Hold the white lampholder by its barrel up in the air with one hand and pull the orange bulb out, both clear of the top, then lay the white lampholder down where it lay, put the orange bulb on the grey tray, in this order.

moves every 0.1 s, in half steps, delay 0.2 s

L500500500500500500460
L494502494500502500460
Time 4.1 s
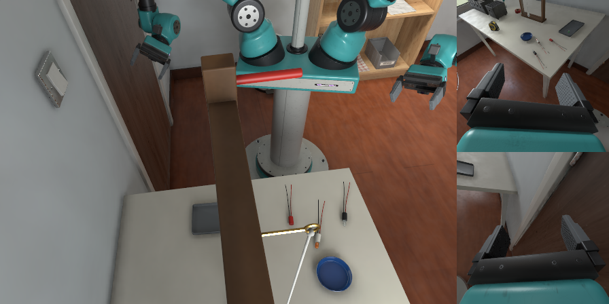C550 R421657478467532411416448513094 L621654417440533427432528568094

L484506486500506500460
L466512470502510502460
L448518452508512502500
L438522442514512500500
L432524438522510496500
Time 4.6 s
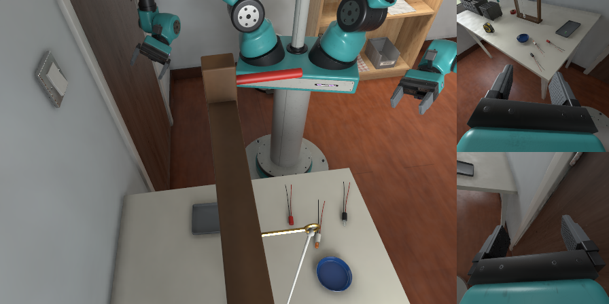C550 R421657478467532411416448513094 L614657411435534432437526573057

L432526436526504496500
L432526434526500494500
L434526436524498492500
L436526438524496492500
L434530436524490492500
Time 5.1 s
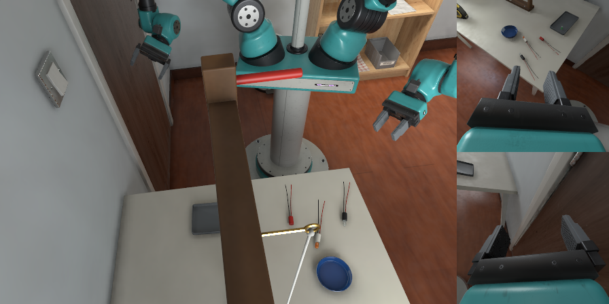C550 R421657478466532411416448513094 L595664393435551444441511580044

L436530438520486492500
L434530436520484492500
L436530436518482490500
L436532436516478490500
L440534436516476492500
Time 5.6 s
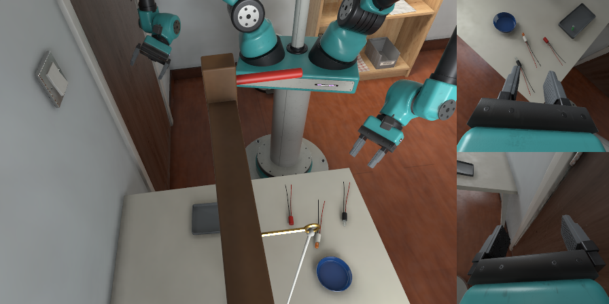C550 R421657478466532411416448513094 L577673375446567449431500573044

L440536436514474492500
L440538436512470490500
L444542438510468492500
L446544438506466494500
L452546440504470494500
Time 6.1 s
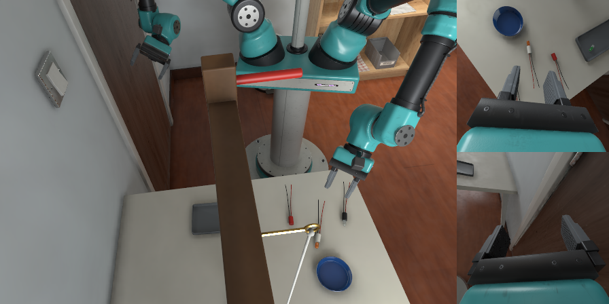C550 R421657478466532411416448513094 L560684358466577447415498552044

L456552444502476496500
L468552458500484498500
L482540476500492498500
L496522488
hold
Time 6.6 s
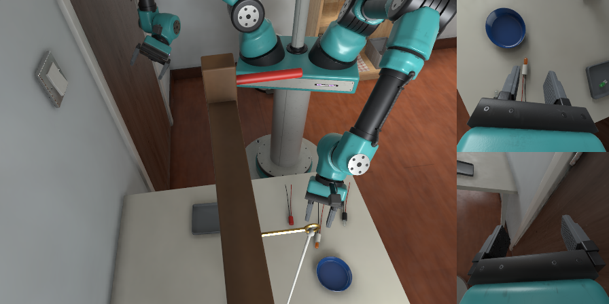C550 R421657478467532411416448513094 L550697346479580443406500535044

hold
L500502500
L500502500500500500486
L502506496
L506514490500498500500
L510530484502496500500
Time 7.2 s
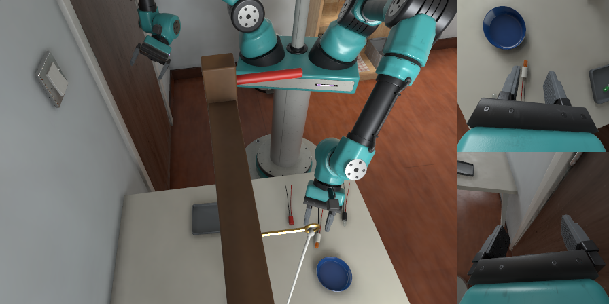C550 R421657478467532411416448513094 L549698346479580443406500535040

L512546482502494500500
L510550486
L504540492502498500500
L502528496
L500514498
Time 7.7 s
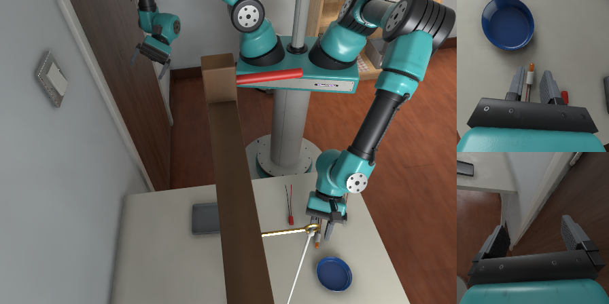C550 R421657478467532411416448513094 L552708342481580444405500532030

L500506500
hold
hold
L500500500500500500470
hold
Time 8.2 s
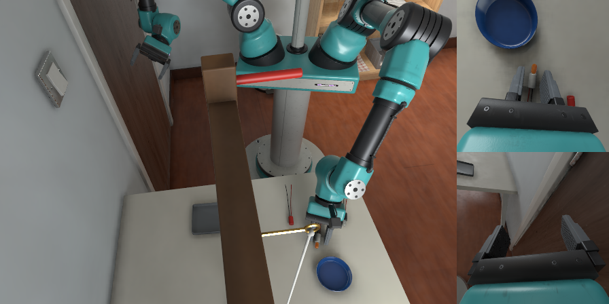C550 R421657478467532411416448513094 L552711342481581444405500531030

hold
hold
hold
hold
hold
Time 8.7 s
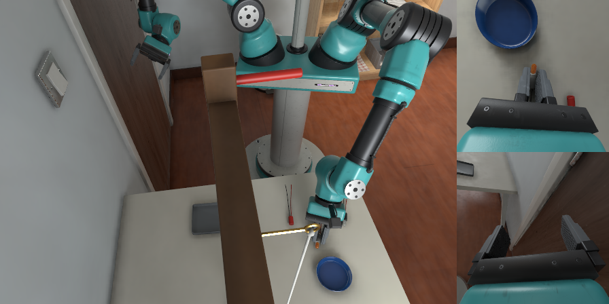C550 R421657478467532411416448513094 L552711342481581444405500531013

hold
R510502490498496498460 L500494502
R524504476498492494460 L500484502
R542506458496488484460 L500466506500498504500
R554506446492486476460 L500452508498498508500
R554506444492486470460 L500454510500496514500
R550506450494488466466 L502466510502492520500
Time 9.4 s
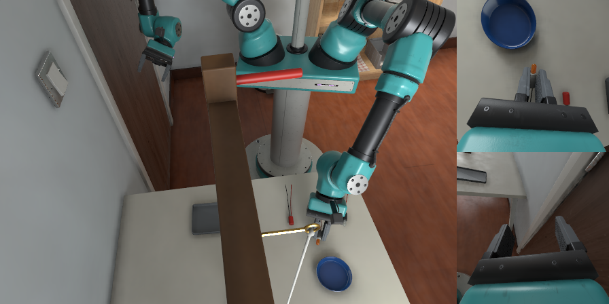C550 R429658470478531408410458508066 L552704343480580443405497530013

R542504456494490466500 L504474508504490522500
R538504458496490464500 L502476508504490522500
R538506460498492464500 L502480508504490522500
R538506458500492464500 L502480508504490522500
R538506456500492464500 L502480510506490522500
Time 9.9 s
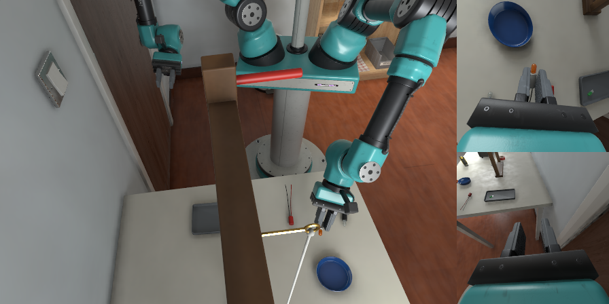C550 R441660457497531405400490500032 L552696345469576443405477521013

R538506458502492464500 L500482512506492522500
R538508458504492464500 L500482510506492522500
R540508456506492464500 L500482510506492522500
R540508456506492466500 L500484512508492520500
R540508456506492468500 L502484512508492520500
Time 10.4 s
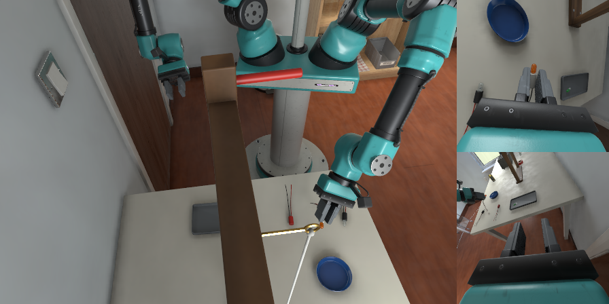C550 R451662445516532406404525493032 L553691348458572445410457511013

R540510454508492466500 L500484514510494520500
R544510452512492464500 L498486514512494522500
R544508452514492466500 L496486514510492520500
R546510452514492468500 L500486514510492520500
R546510452514494468500 L500486514512494520500
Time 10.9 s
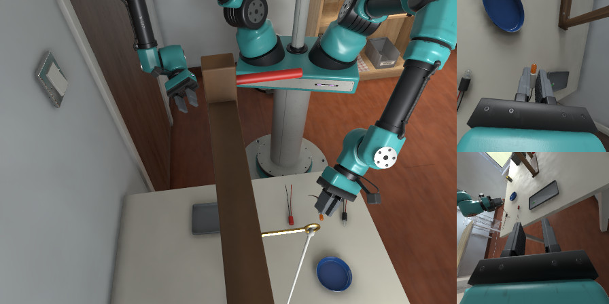C550 R463664432533532411418556490032 L552687351449568447420440500013

R548512450516494468500 L498486516512494520500
R550512450518496468500 L496486516512494520500
R548512450520496470500 L498488514512494520500
R550512448520496470500 L498490516512494520500
R552512448522496470500 L498490516514496520500
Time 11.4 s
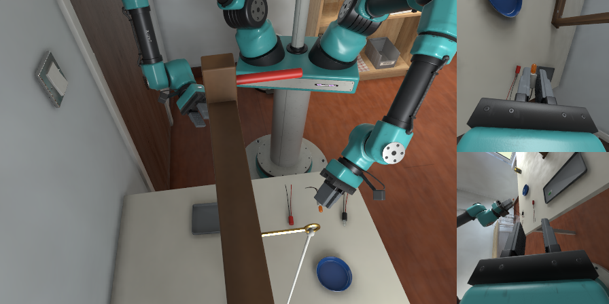C550 R476668418548534419439579497032 L552683355440563451434426487013

R554514448524498472500 L496488516514496520500
R556512448524498472500 L496490518514496520500
R556512448524500474500 L496492518516496518500
R558514446526500474500 L496490518516496518500
R558512448526502474500 L494490516516496518500
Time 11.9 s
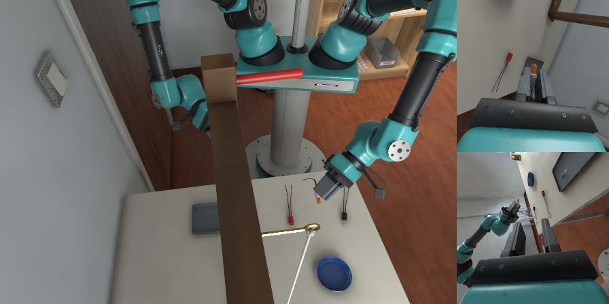C550 R491671403559536428463592515032 L551680360431557456449418474013

R558512448528502476500 L494492516516496518500
R560514448530504476500 L494492518516498518500
R562514450528504478500 L496492520516498518500
R562512450528506478500 L496492520518498516500
R564512452530506480500 L494492518518498516500
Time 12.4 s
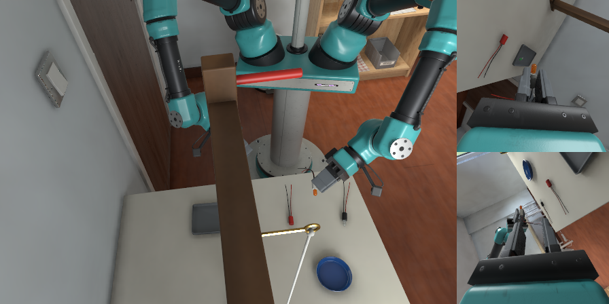C550 R508675389567539437485590540032 L549678365423551462464416459013

R570512448530506480500 L494492518518498516500
R576510446526506482500 L494494520518498516500
R580510448518504486500 L492492524518500516500
R582508452510500492500 L490490528516502514500
R564502468504496496500 L492488526512502508500
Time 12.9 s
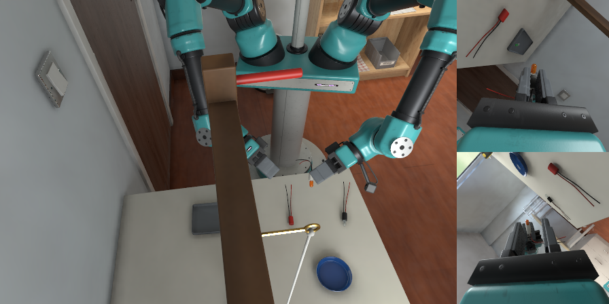C550 R528678374571542444503579562032 L548675371416545469478420444013

R542498486 L494490522508502504500
R520500496500498500500 L494494514
R506500498 L498498504
hold
hold
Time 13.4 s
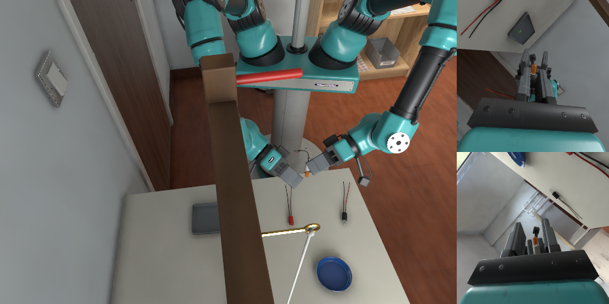C550 R538679370573542446502577563032 L546673376414543473480423439013

hold
hold
R504496502500500500492
R510494506
R516492508500502500500
R518492508
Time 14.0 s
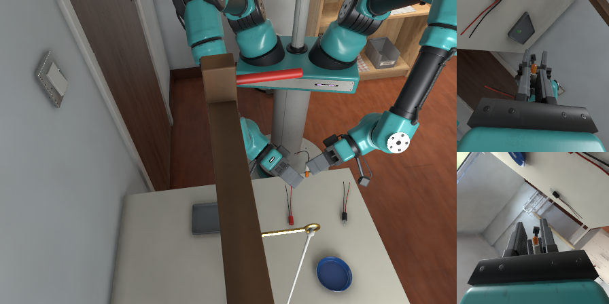C550 R539678370573542446502577563024 L546673376414543473480423439013

R514494506
R510496504
hold
hold
R500500500500500500476
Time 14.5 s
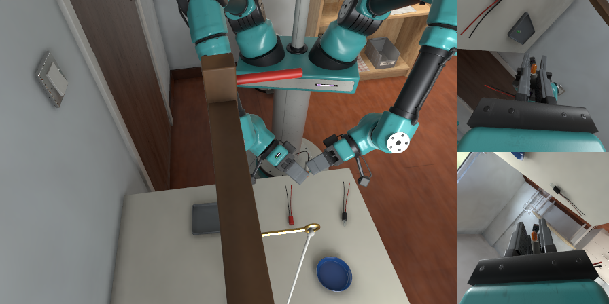C550 R542677372573542446503577563024 L546673376414543473480423439013

hold
hold
hold
hold
hold
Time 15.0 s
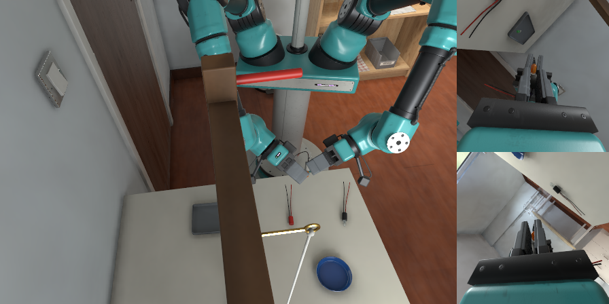C550 R542676372573542446503577563009 L546673376414543473480423439013

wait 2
R498502498
R498504494
R498510488
R496514484
R496516482
R496514484
R498510488
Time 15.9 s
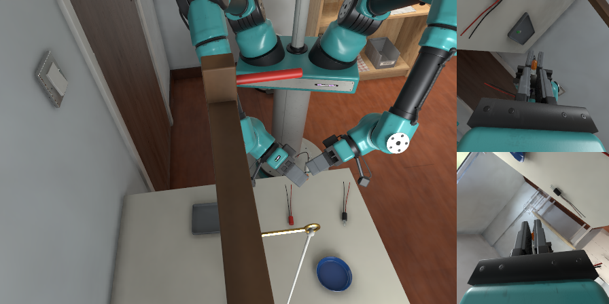C550 R542679369573542446503577563009 L546673376414543473480423440013

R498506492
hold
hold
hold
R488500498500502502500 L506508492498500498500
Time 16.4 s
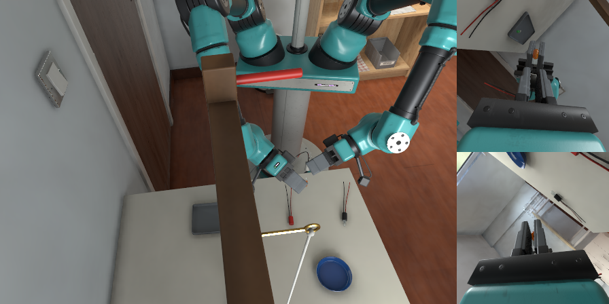C550 R541681367573542446503577563009 L546673376414543473480423439013

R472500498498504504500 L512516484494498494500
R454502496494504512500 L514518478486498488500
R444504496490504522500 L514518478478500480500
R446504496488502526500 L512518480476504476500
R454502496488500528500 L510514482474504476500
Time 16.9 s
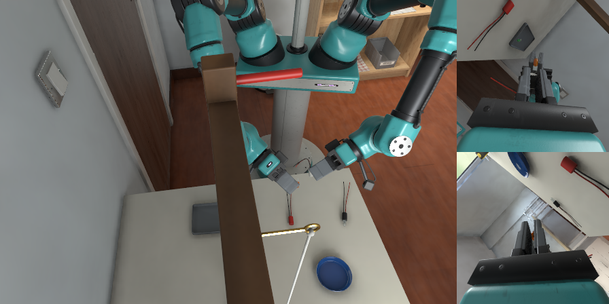C550 R532681366567546442497580560009 L549677371418548468473419448013

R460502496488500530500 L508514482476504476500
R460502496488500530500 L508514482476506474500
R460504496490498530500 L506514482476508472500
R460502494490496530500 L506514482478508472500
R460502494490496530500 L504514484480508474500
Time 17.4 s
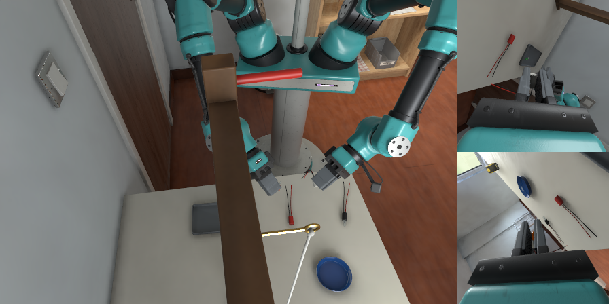C550 R520682365553556436474582550009 L551681366429558460451419469013

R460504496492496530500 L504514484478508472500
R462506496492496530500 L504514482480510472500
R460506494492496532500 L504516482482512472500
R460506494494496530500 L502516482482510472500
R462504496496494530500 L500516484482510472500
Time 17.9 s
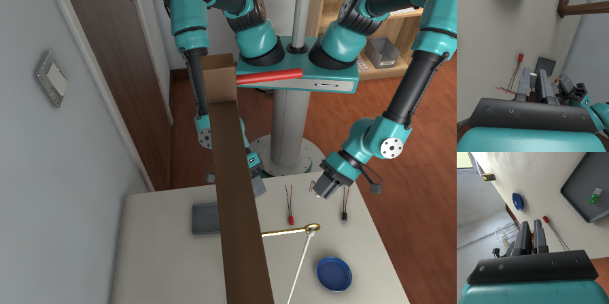C550 R509683364538564433448575542009 L553685361441567455429431490013

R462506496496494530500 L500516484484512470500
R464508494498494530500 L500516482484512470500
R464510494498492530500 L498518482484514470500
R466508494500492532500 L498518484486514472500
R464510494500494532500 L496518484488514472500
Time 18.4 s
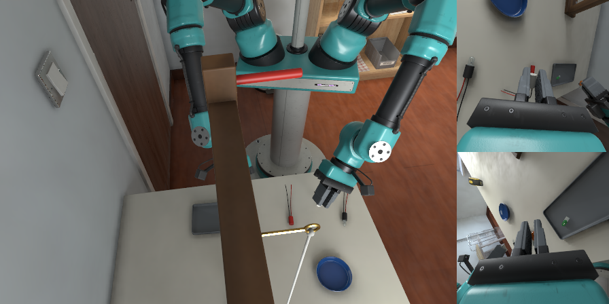C550 R499685362523571433426558535009 L553690357455574450412453510013

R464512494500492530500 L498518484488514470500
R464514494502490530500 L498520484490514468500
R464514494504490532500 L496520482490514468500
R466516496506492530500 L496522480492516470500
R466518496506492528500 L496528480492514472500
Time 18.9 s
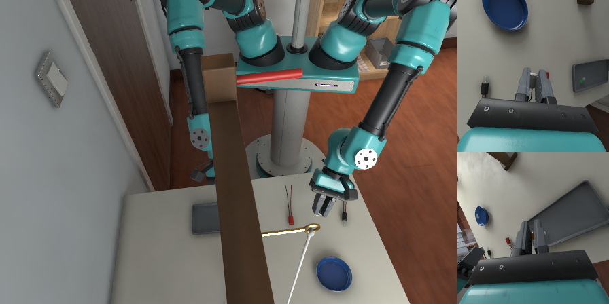C550 R489689361506576435410532529009 L552696352470579446405482526013

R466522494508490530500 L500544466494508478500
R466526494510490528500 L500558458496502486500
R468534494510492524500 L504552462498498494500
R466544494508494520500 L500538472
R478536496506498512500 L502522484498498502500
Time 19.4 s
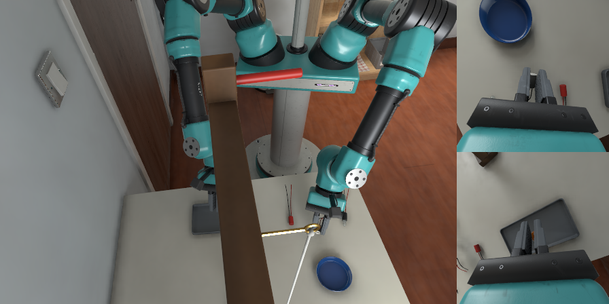C550 R480696359491581441403506522009 L552708344481581445406500533013

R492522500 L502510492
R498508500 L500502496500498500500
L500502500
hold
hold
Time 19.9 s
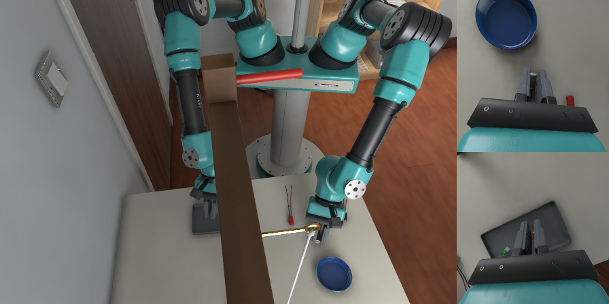C550 R477701359488582444402500521009 L552711341481581444405500531013

L500502500500500500517
hold
L500500500
hold
L500496500
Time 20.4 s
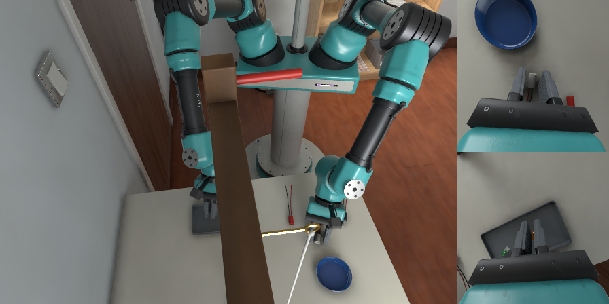C550 R477701359488582444402500521009 L552711341481581444405500531030

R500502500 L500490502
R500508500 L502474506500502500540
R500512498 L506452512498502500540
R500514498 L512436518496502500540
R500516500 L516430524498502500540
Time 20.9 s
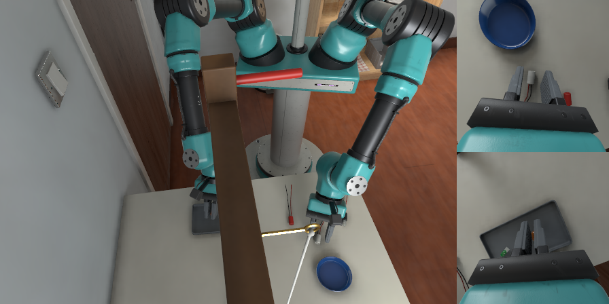C550 R477703359488582443402500521009 L553705343481580443405500532042

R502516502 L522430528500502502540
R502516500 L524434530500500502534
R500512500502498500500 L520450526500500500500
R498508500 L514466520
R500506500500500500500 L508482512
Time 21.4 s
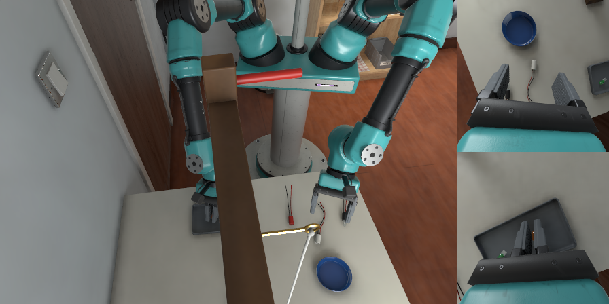C550 R477707359488582444402500521009 L558687350479579442406500533087

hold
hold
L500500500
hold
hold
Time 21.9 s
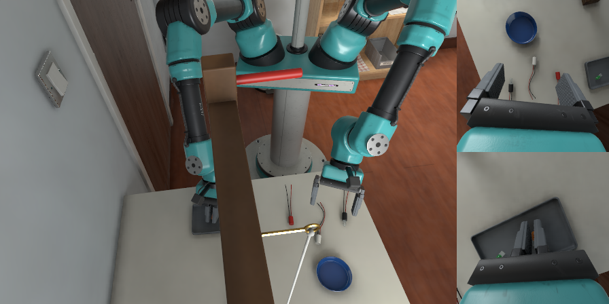C550 R477708359488582444402500521009 L559685352479579443406500533094

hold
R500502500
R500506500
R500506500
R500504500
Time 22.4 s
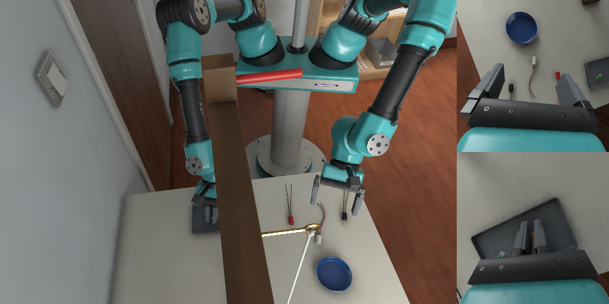C550 R477708359488582444402500521009 L559684352479579443406500533094

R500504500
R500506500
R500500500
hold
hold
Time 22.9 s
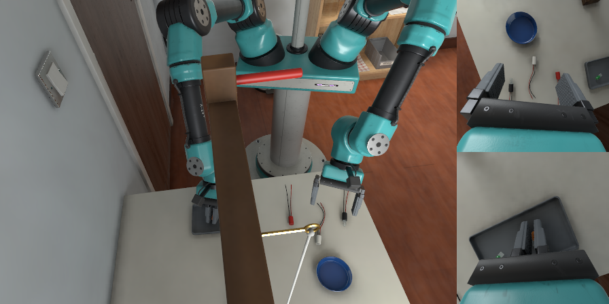C550 R477709359488582444402500521009 L559685352479579443406500533094

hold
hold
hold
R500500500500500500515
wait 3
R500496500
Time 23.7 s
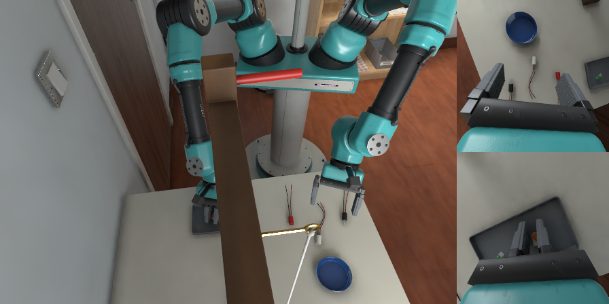C550 R477709359488582444402500521024 L559684352479579443406500533094

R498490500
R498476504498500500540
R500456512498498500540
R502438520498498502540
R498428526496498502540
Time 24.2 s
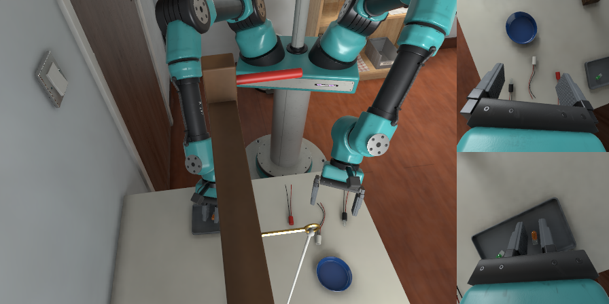C550 R477705360488581443402500520024 L559684352479579443406500533094

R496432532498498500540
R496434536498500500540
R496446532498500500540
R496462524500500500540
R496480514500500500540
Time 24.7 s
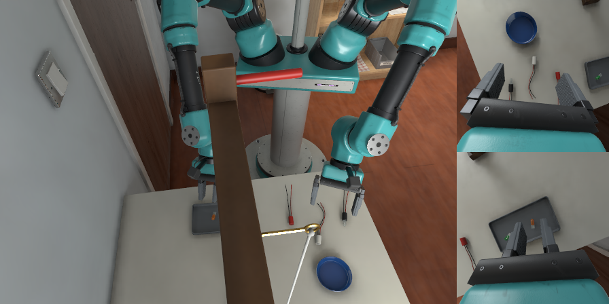C550 R476686368488580441402500519037 L559684352479579443406500533094

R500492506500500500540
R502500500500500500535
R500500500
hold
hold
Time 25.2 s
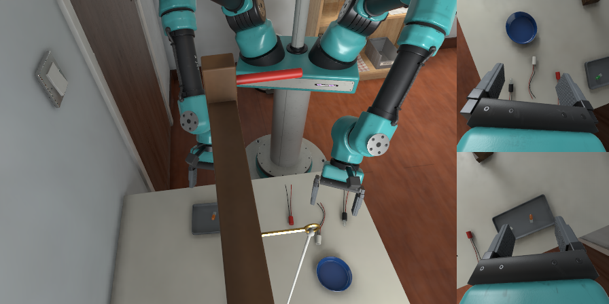C550 R476682370488580441402500519082 L559685352479579443406500533094

hold
hold
hold
hold
hold
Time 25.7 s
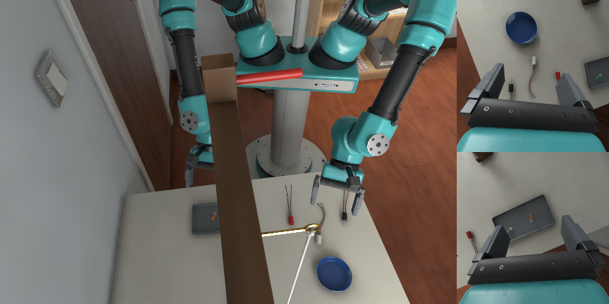C550 R476682371488580441402500519094 L559684352479579443406500533094

hold
hold
hold
hold
hold
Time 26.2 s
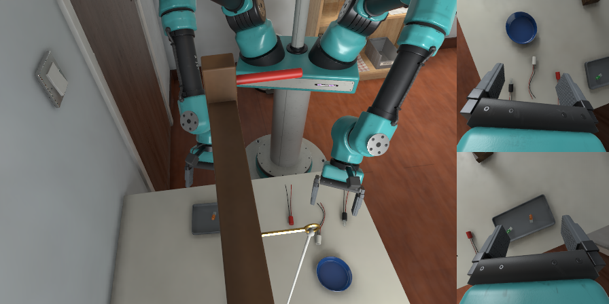C550 R476682371488580441402500519094 L559685352479579443406500533094

done
